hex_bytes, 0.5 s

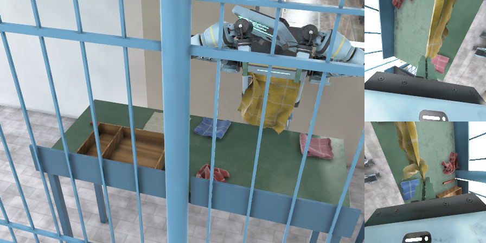R 290 830 1562, 5 88 -48, -25 -45 -86, 4. L 510 831 1502, -18 89 -41, 24 45 86, 2. Base. Camera 1170, 0 58 82, 100 0 0

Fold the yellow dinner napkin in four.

8365967B5926A4E83BF1077EA5D7AB6CC8A97EEFFF800800800
